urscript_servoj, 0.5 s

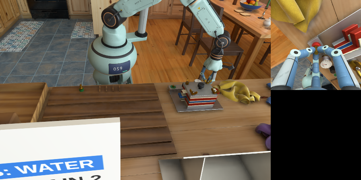R joints -43 47 81 -7 47 125, 407 410 63, 0 1 -100, 22 -98 -1, 4, tips 0 -10 145, 11 6 145, -7 4 145. Torso joints 278. Base. Camera 1040 -329 681, -70 32 -63, 38 92 5
servoj([-0.7592, 0.8136, 1.4167, -0.1182, 0.8144, 2.1898])
rq_move(247)
set_thumb([0.000, -0.010, 0.145])
set_index([0.011, 0.006, 0.145])
set_middle([-0.007, 0.004, 0.145])
set_torso([0.278])
set_base([0.000, 0.000, 0.0000])

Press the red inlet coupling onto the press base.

servoj([-0.7596, 0.8039, 1.4186, -0.1152, 0.8279, 2.1881])
rq_move(255)
set_thumb([0.000, -0.006, 0.144])
set_index([0.005, 0.003, 0.143])
set_middle([-0.002, 0.001, 0.143])
set_base([0.000, 0.000, 0.0004])
